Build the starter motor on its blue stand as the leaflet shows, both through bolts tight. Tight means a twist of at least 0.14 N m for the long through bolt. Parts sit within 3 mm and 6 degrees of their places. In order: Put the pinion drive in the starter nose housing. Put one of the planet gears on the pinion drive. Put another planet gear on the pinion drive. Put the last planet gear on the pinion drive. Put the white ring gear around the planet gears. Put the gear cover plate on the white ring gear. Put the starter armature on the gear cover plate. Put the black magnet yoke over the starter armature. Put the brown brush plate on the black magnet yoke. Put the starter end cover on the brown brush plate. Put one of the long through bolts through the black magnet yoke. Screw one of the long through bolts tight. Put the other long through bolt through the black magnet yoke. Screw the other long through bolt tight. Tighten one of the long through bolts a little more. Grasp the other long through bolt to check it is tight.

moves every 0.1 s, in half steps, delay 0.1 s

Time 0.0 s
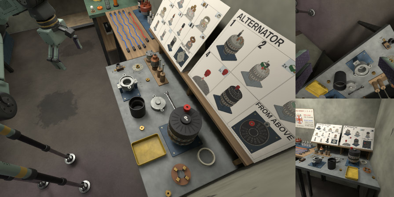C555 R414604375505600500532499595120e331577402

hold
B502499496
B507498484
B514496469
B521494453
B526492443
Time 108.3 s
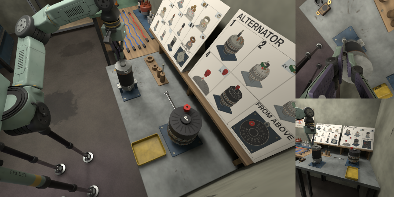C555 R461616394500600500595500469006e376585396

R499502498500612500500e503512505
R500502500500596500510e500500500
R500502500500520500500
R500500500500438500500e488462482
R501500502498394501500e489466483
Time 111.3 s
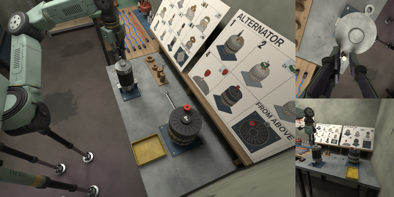C555 R460616394500600500440500420016e374581394

R500500500500496500500
hold
R500500500500502500483
R500500500500504500500
R500500500502514499500
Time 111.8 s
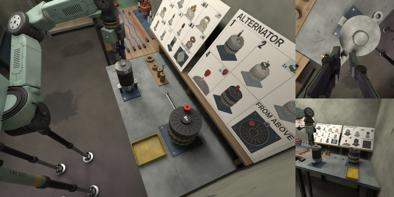C555 R460616394500600500449500414015e374580394

R500500500502552499500
R500500500500590500500
R500500500500610500500e509522511
R501500502500612500500e507514507
R501500502500612500500e501502502
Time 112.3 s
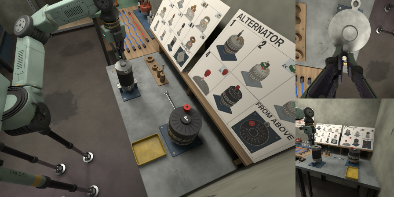C555 R460616394500600500411500454006e375585396

R501500502500612500500e502508503
R503500501502614499500e499498498
R503500501500614500500e499498498
R502500499500614500500e498494497
R502500499500614500500e500500500
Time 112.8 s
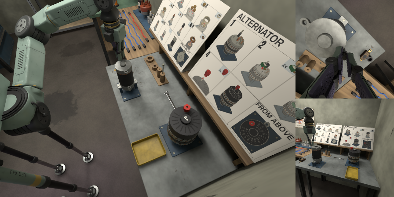C555 R460616394500600500415500552006e375585396

R502500499499612498500e498502501
R502500499499614498500e502506503
R502500499500614500500e500500500
R502500499500614500500e498492497
R502500499500612500500e499498498
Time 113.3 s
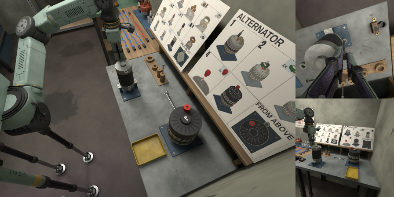C555 R461616394500600500502500600006e375586396

R502500499500614500500e500500500
R501500497500614500500e501504502
R501500497500612500500e500500500
R501500497500612500500e501504502
R501500497500614500500e498492497
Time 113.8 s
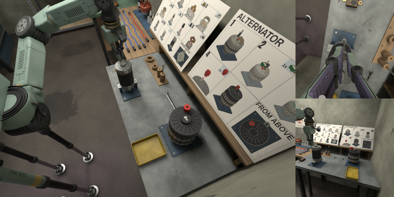C555 R461616394500600500587500550006e376586396

R499500498500616500500e501502502
R499500498500614500500e499498498
R499500498500612500500e504506502
R499500498500612500500e500500500
R499500498500614500500e502506503
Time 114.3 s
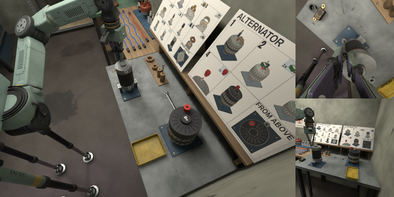C555 R461616394501600500587500451006e375586396

R500500500500598500510
R500500500500522500500
R500500500500438500500
R500500500500394500500
R500500500500384500500
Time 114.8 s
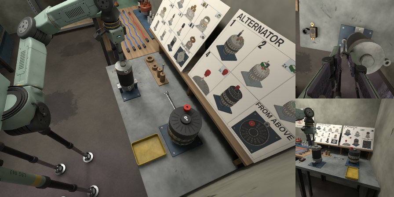C555 R461616394500600500561500421016e375586396

R501500502500384500500e492476488
R501500502500386500500e498492497
R499500503500388500500e500500500
R498500501500388500500e498504501
R500500500500384500500e499500498
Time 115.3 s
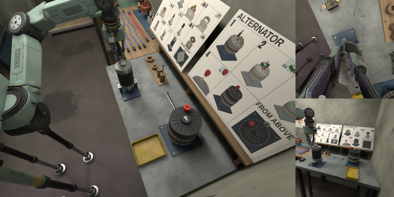C555 R461616394500600500599500513016e374581394

R500500500499386498500e500500500
R500500500500388500500e498500501
R498500501500386500500e499504503
R498500501500384500500e499498498
R500500500500384500500e496498498
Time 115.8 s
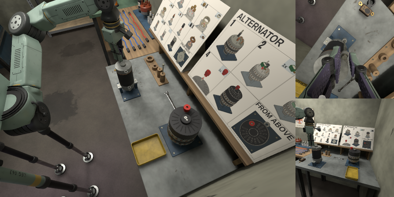C555 R461616394500600500539500592016e374581394

R500500500500388500500e497500499
R500500500499386498500e498502501
R499500498499386498500e499506503
R499500498500388500500e499498498
R500500500500388500500e502498499
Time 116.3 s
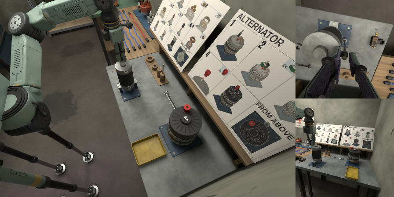C555 R460616394501600500439500579016e373581394

R500500500500386500500e500498500
R500500500498388501500e501502502
R500500500498386501500e501502502
R500500500500386500500e500502500
R499500498500388500500e499496498
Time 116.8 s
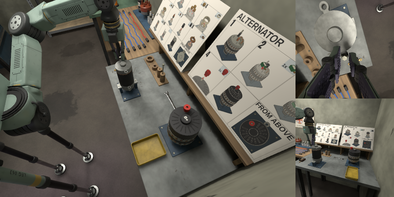C555 R460616394500600500401500488016e374581394

R499500498500388500500e499496498
R502500499500396500500e500500500
R502500499500430500500
hold
hold
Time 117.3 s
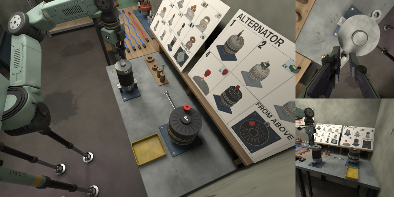C555 R461616393500600500448500415016e374580394

hold
R499500503500500500483
R499500503500508500500
R499500503500546500500
R500500500500588500500
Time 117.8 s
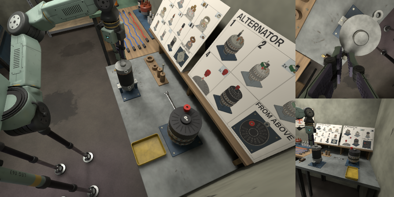C555 R460616394500600500445500417008e373580393

R501500502500610500500e509530513
R501500502500612500500e506518508
R501500502500616500500e502506503
R501500502499614498500e501504502
R501500502499614498500e496496498
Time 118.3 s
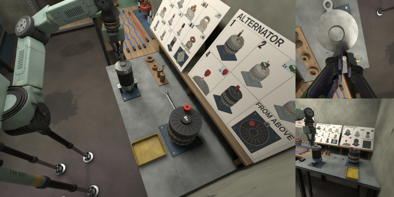C555 R460616394500600500400500501006e375585396

R501500502502612499500e500502500
R501500502502612499500e499496498
R503500501500614500500
R503500501500612500500e500500500
R503500501499610498500e500500500
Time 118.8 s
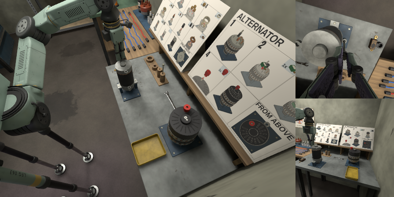C555 R460616394500600500450500587006e376586396

R500500500499582498500e496494498
R500500500500554500500e497488495
R500500500500540500500
R500500500500538500500
R500500500500536500500
